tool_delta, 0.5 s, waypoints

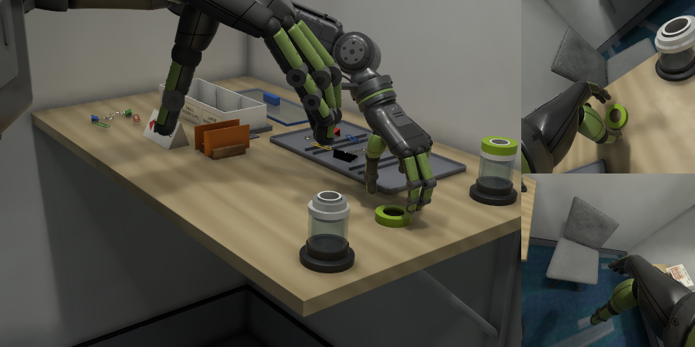R -13 165 527, 0 100 0, 100 0 -1, 96, tips 15 -12 123, 21 106 124, 4 106 125, -13 107 122, -28 104 102. L 203 439 1025, 0 100 0, -63 0 78, 69, tips 15 -5 125, 23 -89 126, 7 -89 125, -10 -40 66, -21 -39 59. Base. Camera 481, 0 37 93, 100 0 0

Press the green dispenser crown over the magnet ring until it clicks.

R499500500500500500500 L498500527500500500488t500492500i500508500m500509500r500500500l500500500 B500500500
